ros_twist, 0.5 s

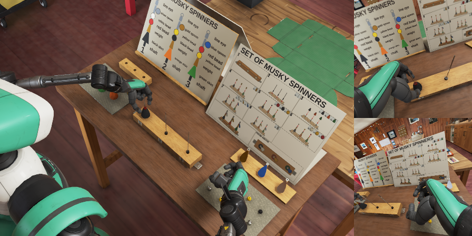R 490 -264 154, 12 81 -58, 99 -15 1, 11, tips 18 28 106, 18 65 107, 6 43 74, -10 40 66, -22 39 60. L 519 122 90, 3 -35 -93, -100 -9 0, 20, tips 15 -22 124, 15 -71 125, 7 -43 74, -10 -40 66, -21 -39 59. Base. Camera -10 -590 1181, 42 43 -80, 72 -69 1

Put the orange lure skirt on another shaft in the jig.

right_twist: {linear: {x: 0.000, y: 0.000, z: 0.000}, angular: {x: 0.00, y: 0.00, z: 0.00}}
right_gripper: {position: 0.011}
right_thumb: {thumb_x: 0.000, thumb_y: 0.000, thumb_z: 0.000}
right_index: {index_x: 0.000, index_y: 0.000, index_z: 0.000}
right_middle: {middle_x: 0.000, middle_y: 0.000, middle_z: 0.000}
right_ring: {ring_x: 0.000, ring_y: 0.000, ring_z: 0.000}
right_little: {little_x: 0.000, little_y: 0.000, little_z: 0.000}
left_twist: {linear: {x: -0.002, y: 0.017, z: 0.165}, angular: {x: 0.01, y: 0.01, z: 0.05}}
left_gripper: {position: 0.021}
left_thumb: {thumb_x: 0.000, thumb_y: 0.000, thumb_z: 0.000}
left_index: {index_x: 0.000, index_y: 0.000, index_z: 0.000}
left_middle: {middle_x: 0.000, middle_y: 0.000, middle_z: 0.000}
left_ring: {ring_x: 0.000, ring_y: 0.000, ring_z: 0.000}
left_little: {little_x: 0.000, little_y: 0.000, little_z: 0.000}
cmd_vel: {linear: {x: 0.000, y: 0.000}, angular: {z: 0.000}}
